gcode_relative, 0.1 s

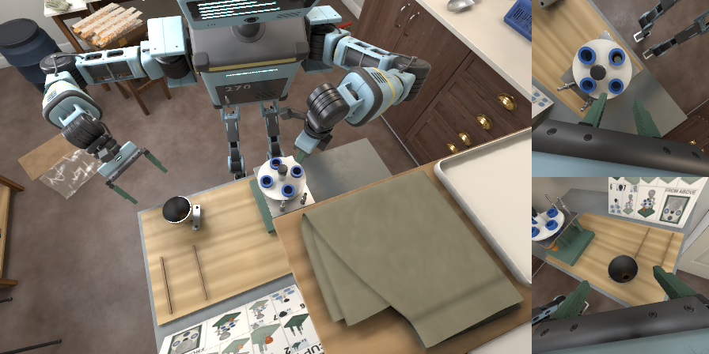R 468 -356 225, 49 52 -70, 73 -68 0, 110. L 468 105 275, -8 -10 -99, -71 70 -1, 46. Base. Camera 849 -69 900, -46 7 -89, 17 99 0

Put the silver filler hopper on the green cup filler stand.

T1 G91 G1 X9.0 Y7.5 Z-10.7 A-0.2 B0.4 C3.3 S110.0
T2 G91 G1 X-3.5 Y13.2 Z4.4 A-1.8 B1.0 C5.9 S46.2
